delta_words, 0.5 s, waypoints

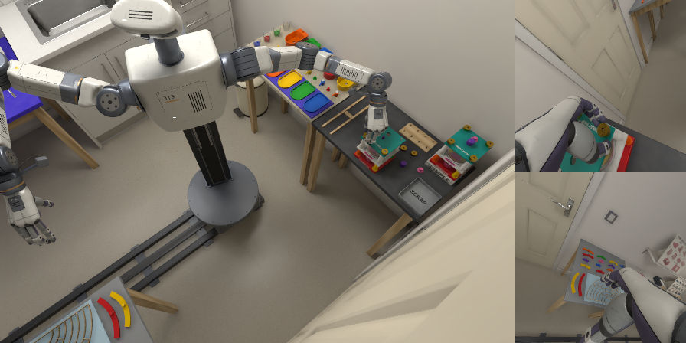R -673 872 312, 0 100 0, 30 0 -95, 96, tips 15 -12 123, 21 106 124, 4 106 125, -13 107 122, -28 104 102. L 391 1113 748, -1 100 1, 0 -1 100, 32, tips 15 -24 124, 23 -71 126, 7 -70 125, -10 -40 60, -22 -40 55. Base. Camera 1276, -5 88 47, 100 6 0

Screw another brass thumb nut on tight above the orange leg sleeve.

R right 0 L left 2 up 1 away 1 ccw 58 tipright 1t500500500i501501499m500499500r500500506l500501504 B500500500
